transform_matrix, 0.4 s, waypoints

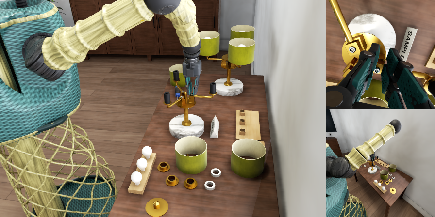R 664 -272 222, 0 0 -100, 73 -69 0, 15. Base. Camera 0 -1370 937, 35 77 -53, 89 -46 -7
matrix: 0.687 0.727 -0.003 0.664 0.726 -0.687 -0.004 -0.272 -0.005 0.001 -1.000 0.222; gripper: 0.015
base: 0.000 0.000 0.000

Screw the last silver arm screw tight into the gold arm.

matrix: 0.630 0.777 -0.005 0.663 0.777 -0.630 -0.003 -0.271 -0.005 -0.002 -1.000 0.221; gripper: 0.000
